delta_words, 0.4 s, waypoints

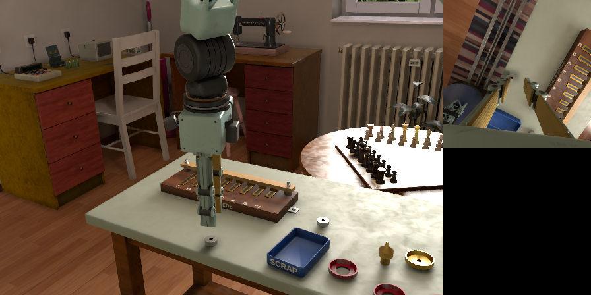R -43 484 851, -2 100 8, 22 -7 97, 42. Base. Camera 1326, -2 37 93, 100 4 0

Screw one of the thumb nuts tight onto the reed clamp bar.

R left 4 down 34 near 13 tipnear 5 tipright 1 open 1 B500500500
